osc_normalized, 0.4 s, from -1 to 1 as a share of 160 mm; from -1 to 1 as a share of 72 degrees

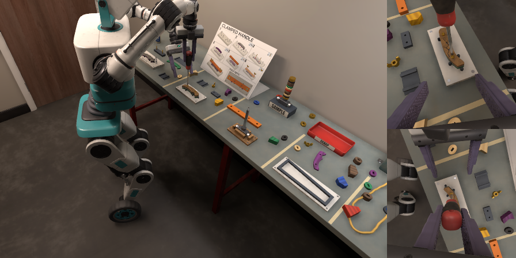R 425 99 209, 0 0 -100, 100 0 0, 33. L 415 177 70, 14 -56 -82, -97 -25 0, 90. Base. Camera 155 -1097 889, 19 69 -70, 98 -21 5

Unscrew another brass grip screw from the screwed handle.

[-0.001, 0.000, -0.031, 0.000, 0.000, 0.000, 1.00, 0.000, 0.000, 0.000, 0.000, 0.000, 0.000, -0.41, 0.000, 0.000, 0.000]
